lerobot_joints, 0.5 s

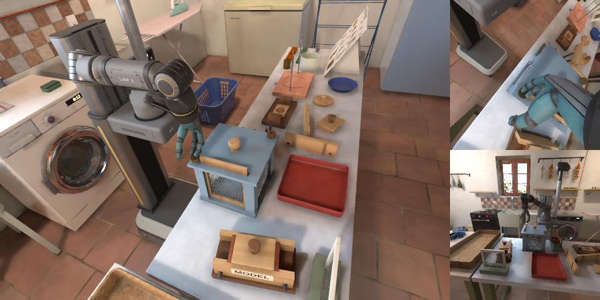R joints 83 60 87 83 -55 90 -82, 415 -260 228, -8 -53 -85, 12 84 -53, 52, tips 12 8 105, 21 73 106, 6 72 105. Torso joints 570. Base. Camera 742 -628 659, -37 64 -67, 91 41 -10
{"j1.pos": 83.2, "j2.pos": 59.7, "j3.pos": 86.9, "j4.pos": 83.5, "j5.pos": -54.7, "j6.pos": 90.3, "j7.pos": -82.2, "grip.pos": 64, "thumb_x.pos": 12.3, "thumb_y.pos": 7.9, "thumb_z.pos": 104.5, "index_x.pos": 20.7, "index_y.pos": 73.3, "index_z.pos": 105.6, "middle_x.pos": 5.7, "middle_y.pos": 71.6, "middle_z.pos": 105.5, "t1.pos": 570.2, "forward.pos": 0.0, "left.pos": 0.0, "turn_left.pos": 0.0}

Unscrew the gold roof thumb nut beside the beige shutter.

{"j1.pos": 88.1, "j2.pos": 46.6, "j3.pos": 78.4, "j4.pos": 90.1, "j5.pos": -45.4, "j6.pos": 76.5, "j7.pos": -8.3, "grip.pos": 62, "thumb_x.pos": 12.4, "thumb_y.pos": 7.4, "thumb_z.pos": 104.6, "index_x.pos": 20.0, "index_y.pos": 71.1, "index_z.pos": 105.7, "middle_x.pos": 5.6, "middle_y.pos": 71.0, "middle_z.pos": 105.4, "t1.pos": 569.3, "forward.pos": 0.1, "left.pos": 0.0, "turn_left.pos": 0.0}
